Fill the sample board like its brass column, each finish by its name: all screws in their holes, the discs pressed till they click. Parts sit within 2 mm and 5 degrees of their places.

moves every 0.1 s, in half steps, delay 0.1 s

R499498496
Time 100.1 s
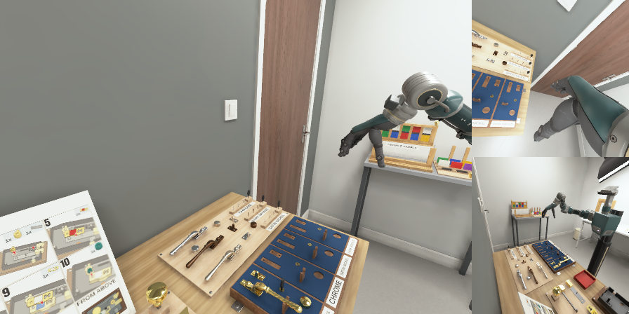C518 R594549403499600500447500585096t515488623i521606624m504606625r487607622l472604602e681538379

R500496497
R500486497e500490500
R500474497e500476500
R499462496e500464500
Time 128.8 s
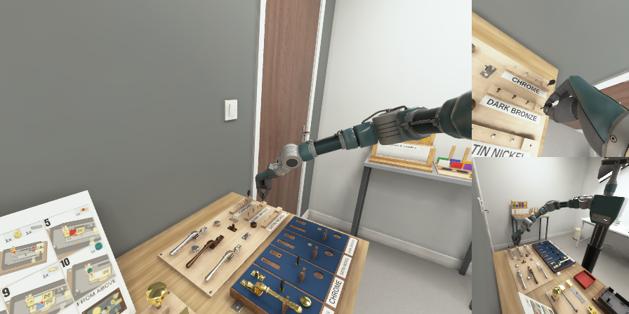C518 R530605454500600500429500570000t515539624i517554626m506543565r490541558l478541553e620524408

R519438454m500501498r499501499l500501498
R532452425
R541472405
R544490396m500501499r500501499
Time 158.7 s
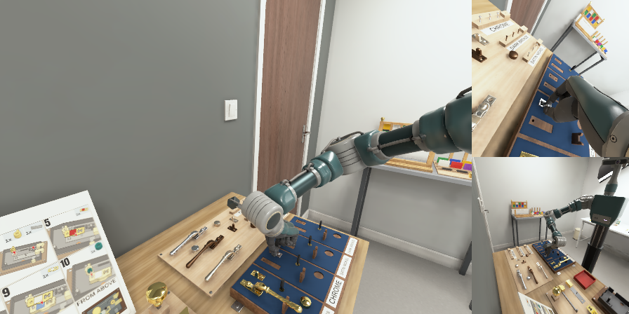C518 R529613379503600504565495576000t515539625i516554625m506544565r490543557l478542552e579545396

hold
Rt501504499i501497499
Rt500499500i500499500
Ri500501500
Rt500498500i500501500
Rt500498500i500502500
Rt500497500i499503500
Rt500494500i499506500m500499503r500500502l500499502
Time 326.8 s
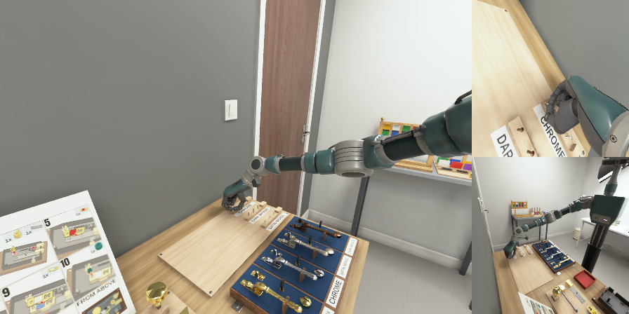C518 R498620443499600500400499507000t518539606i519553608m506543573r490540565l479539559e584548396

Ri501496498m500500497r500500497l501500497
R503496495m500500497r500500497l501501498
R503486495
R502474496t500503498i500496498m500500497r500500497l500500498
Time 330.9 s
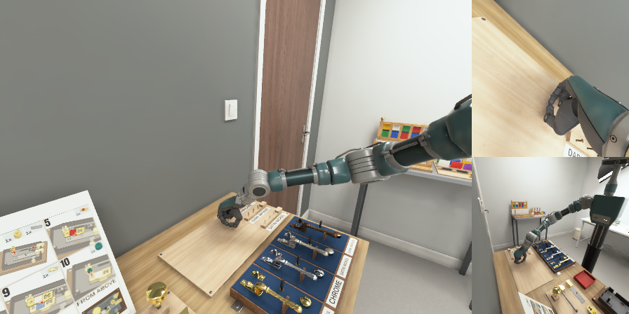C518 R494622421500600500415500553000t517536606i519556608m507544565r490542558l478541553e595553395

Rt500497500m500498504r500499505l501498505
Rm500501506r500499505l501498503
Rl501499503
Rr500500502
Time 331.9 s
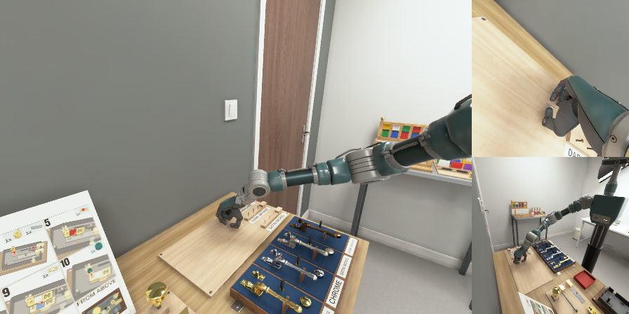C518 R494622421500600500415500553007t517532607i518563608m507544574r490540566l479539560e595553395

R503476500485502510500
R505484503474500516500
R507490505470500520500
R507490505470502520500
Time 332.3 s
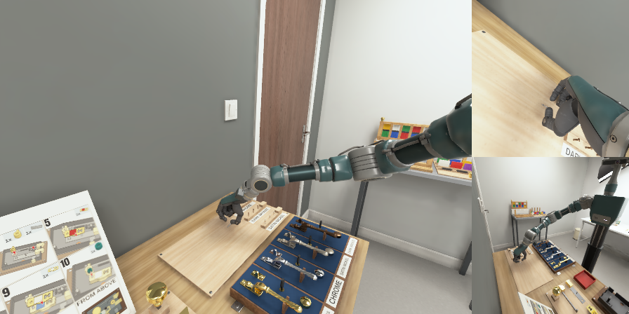C518 R494618421492599487416500554007t517532607i518563608m507544574r490540566l479539560e599552397

R507490505470502520500
R507490505471502518500
R504492502482502512500e504498502
hold
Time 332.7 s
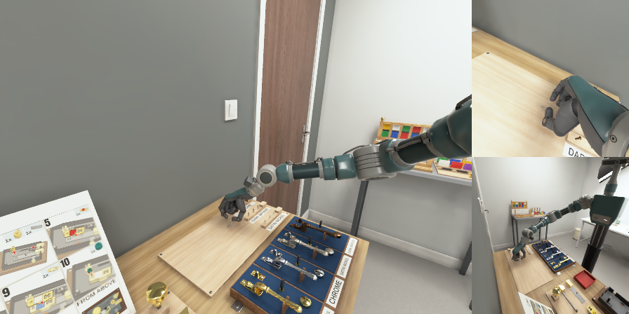C518 R495617422478592468417500555007t517532607i518563608m507544574r490540566l479539560e602551397

R499498496498500501500
hold
hold
hold
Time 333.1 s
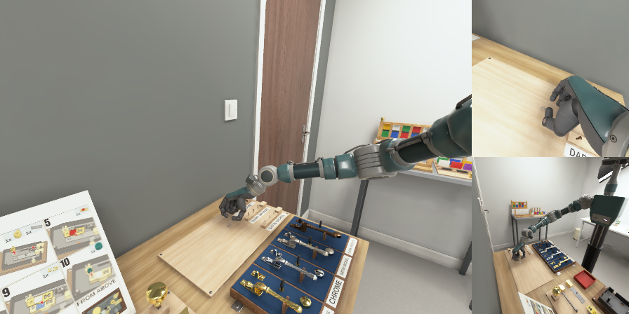C518 R495616422477591466417500555007t517532607i518563608m507544574r490540566l479539560e602551397

hold
R502498496
hold
R502498496
hold
R502498496
hold
R502506496
R503520497500504500500
R503528497500506500500
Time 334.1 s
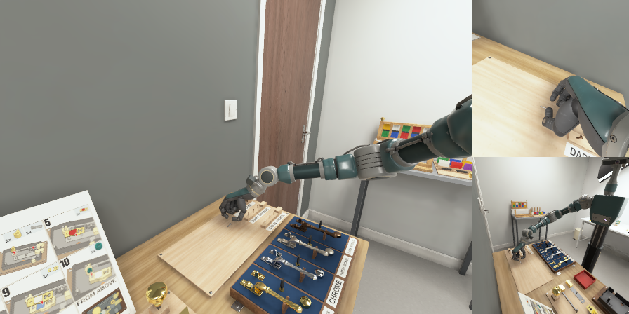C518 R495618422477591466417500556007t517532607i518563608m507544574r490540566l479539560e601552397

R503528497500506500500
R502518499
R502508499
R500500497
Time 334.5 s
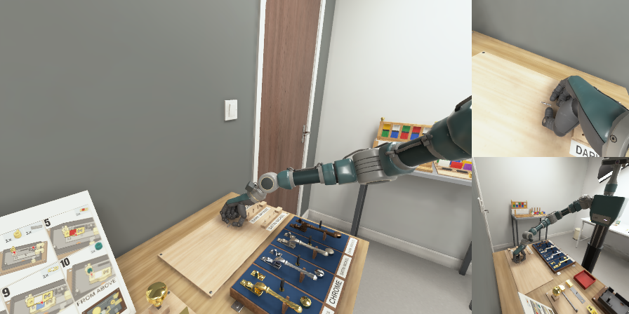C518 R495623422476591467419500558007t518532606i518563608m507544574r490540566l479539560e601554396

hold
Rt500505500i501495500
hold
Ri501495500
Ri500495500
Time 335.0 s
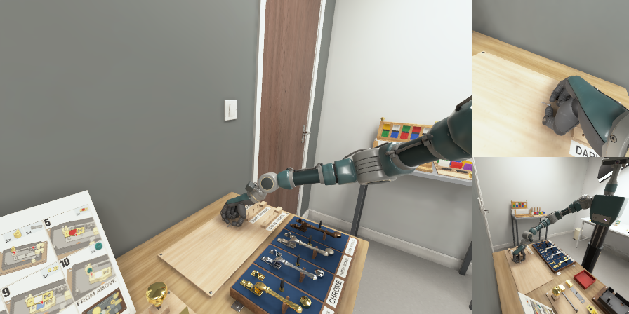C518 R495623422476591467419500558000t518536606i519558608m507544574r490540566l479539560e600554396

Ri500495500
Rt499501500i500495500
Rt500502500i501496500
Rt500503500i500499500
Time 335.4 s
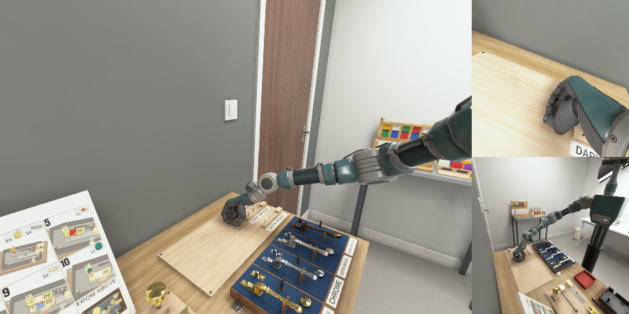C518 R495623422476591467419500558000t518537606i519553608m507544574r490540566l479539560e600554396

Rt500500499i500498499r500500499
Rt500500499i500498498m500500498r500500497l500500498
Rt500501499i501496498m500500497
Rt500502499m500500497r500500497l501500497
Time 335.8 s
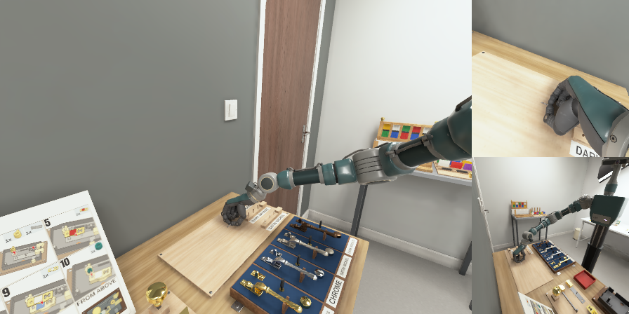C518 R495623422476591467419500558000t518537606i519552608m507544573r490540564l478539558e600554396

Ri500498499m500500497r500501498
Rm500500497r500501498l500501498
hold
R502492496
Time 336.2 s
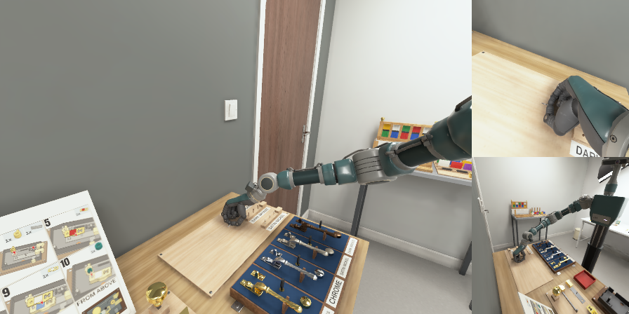C518 R495623422476591467419500558000t518537606i519551607m507544569r490541562l479540556e600554396

R502482496
R500472497r500501499
R500466497
R500472497
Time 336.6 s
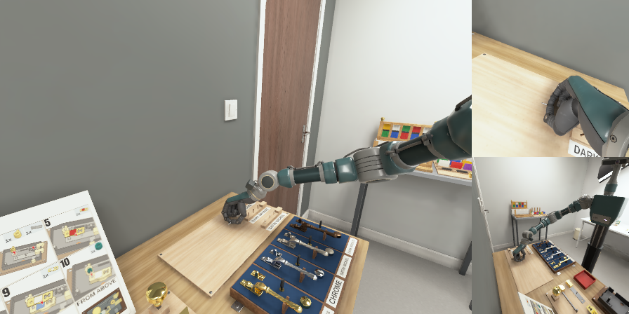C518 R495619422476591467419500558000t518538605i519551607m507544568r490541561l478540555e602552397

R500484497
hold
hold
R502482496
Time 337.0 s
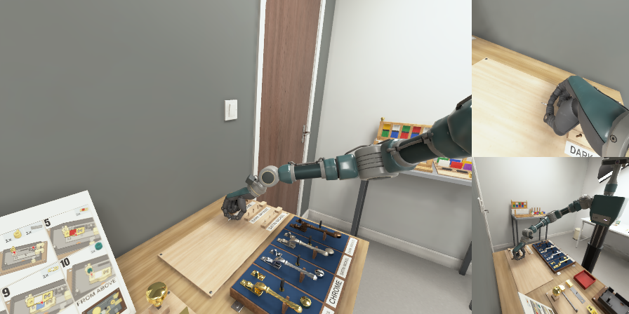C518 R495617422476591467419500558000t518538605i519551607m507544568r490542561l478540555e603552397

R505464493501500502500
R514446486501502504500
R525440474501502507500
R545444458500504516500
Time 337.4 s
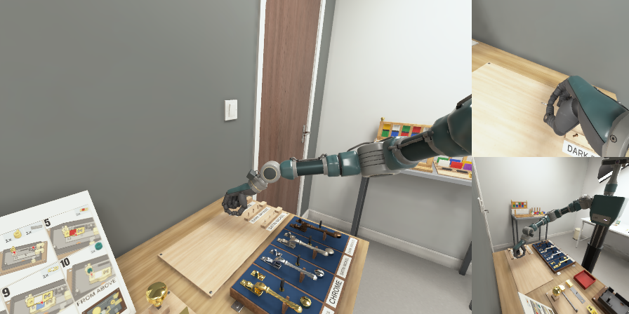C518 R497609420474591467419498559000t518538605i519551607m507544568r490542561l478540555e609548400

R564456440499506521500
R579478425499506524500
R579492420499504527500e605486484
R573500422497504525500e594502470
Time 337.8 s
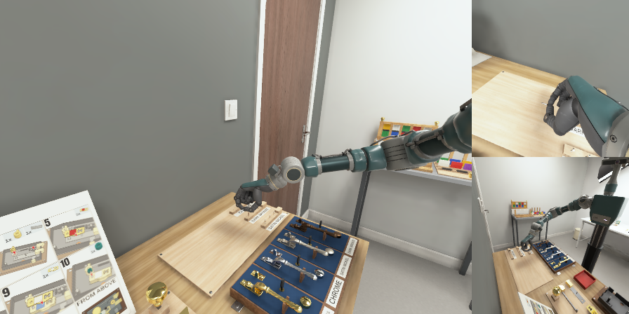C518 R510601408459586469423485562000t518538605i519551607m507544568r490542561l478540555e632544399

R567502430498504523500
R564504432498504523500
R568504431498504523500
R571502435498506523500
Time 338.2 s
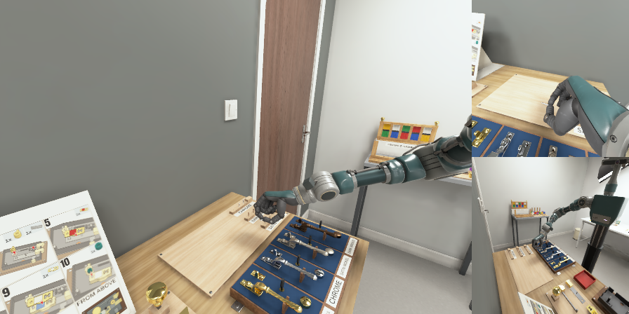C518 R523601394444577470428473564000t518538605i519551607m507544568r490542561l478540555e650552385

R566504441499506521500
R553506451501504517500
R538510464500502513500
R522512477499502508500
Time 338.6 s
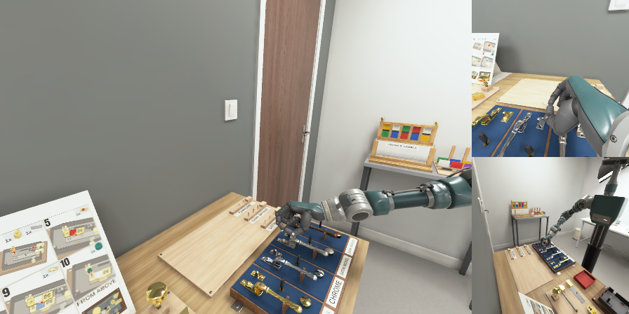C518 R536601383433569472435464567000t518538605i519551607m507544568r490542561l478540555e663558366

R510508490
R502502496
hold
hold
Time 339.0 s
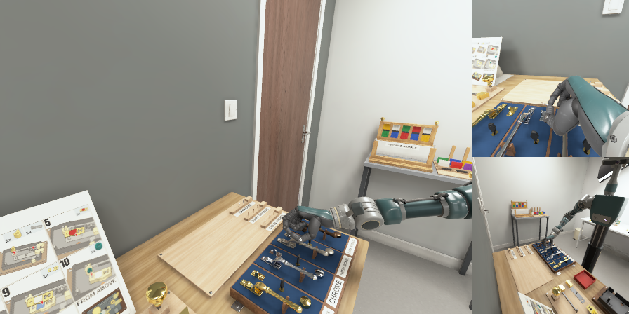C518 R538602381431567472436462567000t518538605i519551607m507544568r490542561l478540555e664559363

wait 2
R497502500
hold
Rt501501500
hold
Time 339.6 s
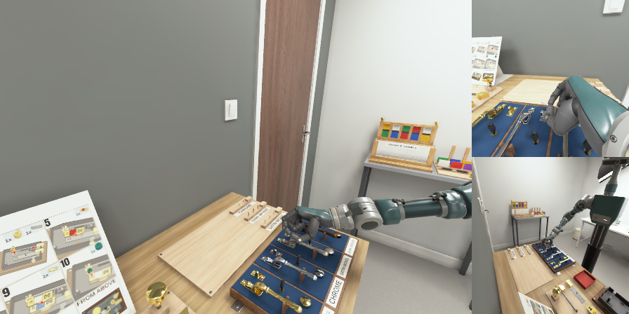C518 R537603381431567472436462567000t518538605i519551607m507544568r490542561l478540555e664559364

hold
R490498510506502492500
R480496526514502483500
R472496538522502477500
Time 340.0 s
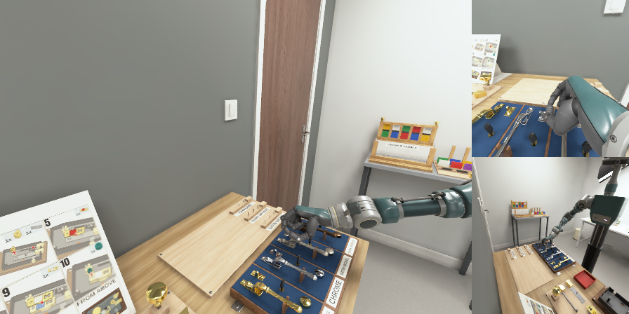C518 R536603384435572476435463566000t518538606i519551607m507544568r490542561l478540555e662559366

R469498544524502473500
R467496545524504473500
R467494545526504471500
R469496544526504471500
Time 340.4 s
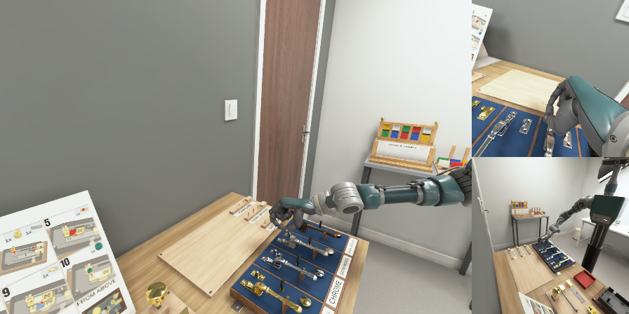C518 R530603394450586491429466561000t518538606i519551607m507544568r490542561l478540555e653558377

R469496544527502473500
R469498544527502473500
R470498545527504473500e439498537
R469498544527504473500
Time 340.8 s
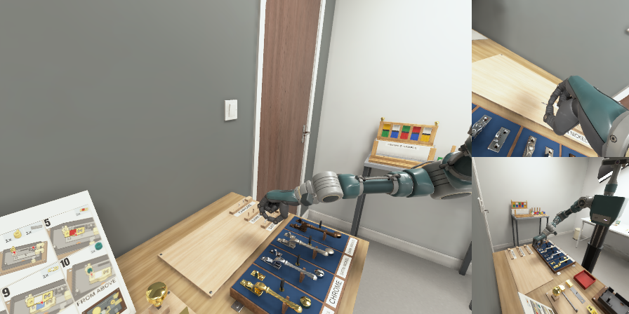C518 R524603405469595509424469557000t518538606i519551607m507544568r490542561l478540555e641558385

R469498544527504473500
R469498544525504474500
R469498544525504474500
R469498544527504473500
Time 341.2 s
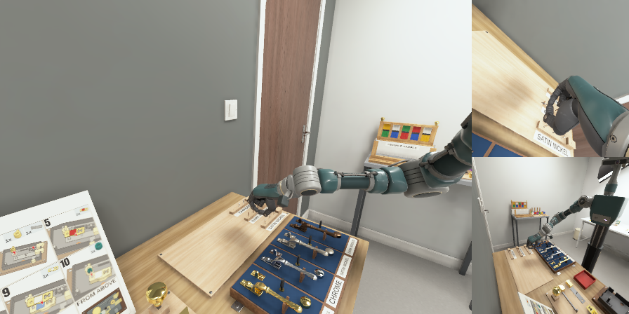C518 R518603416489595528420475554000t518538606i519551607m507544568r490542561l478540555e627561389

R469498544528502474500
R469500544528502474500
R469500544528504474500
R469500544528504474500
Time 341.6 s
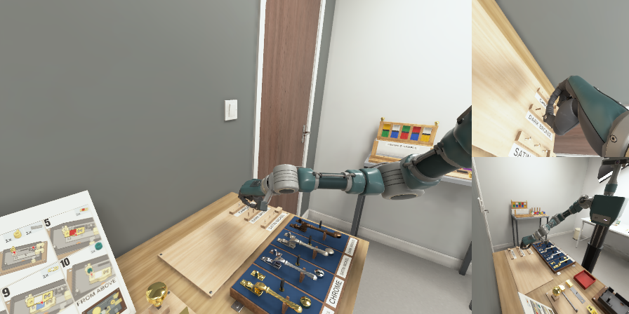C518 R512603427508588546417480551000t518538606i519551607m507544568r490542561l478540555e612563389

R469500544528504474500
R469502544528502474500
R470502542528502477500
R470502542528502477500
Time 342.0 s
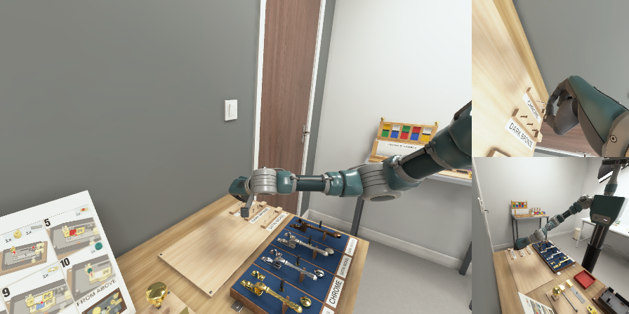C518 R506603437524575562415486550000t519538606i519551607m507544568r490542561l478540555e598563388

R470506542529504476500
R473522540526502478500
R478536531522502482500
R490540516
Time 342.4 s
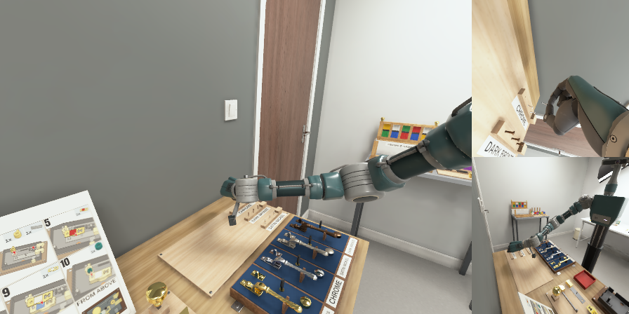C518 R501607447537557573414491550000t519538606i519551607m507544568r490542561l478540555e584563384

R497534503506500498500
R502520499
Rt499502500
hold
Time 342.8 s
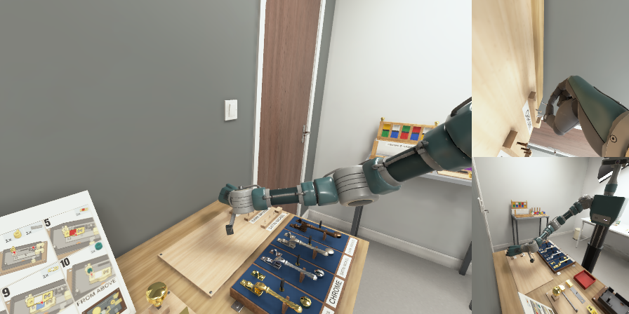C518 R500612448537555575414491550000t518538606i519551607m507544568r490542561l478540555e582563382

hold
Rt500501499
hold
R503496497
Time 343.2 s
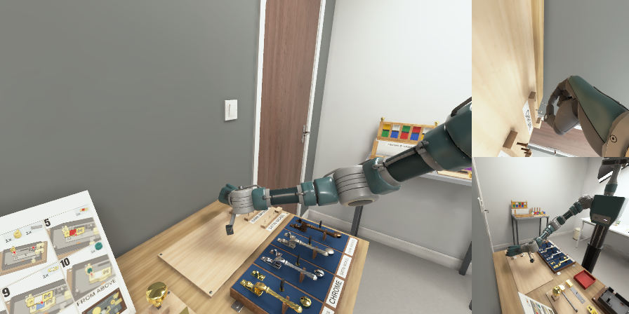C518 R500612448537555575414491550000t518538606i519552608m507544568r490542561l478540555e582563382

hold
hold
R503498497
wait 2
R499504496
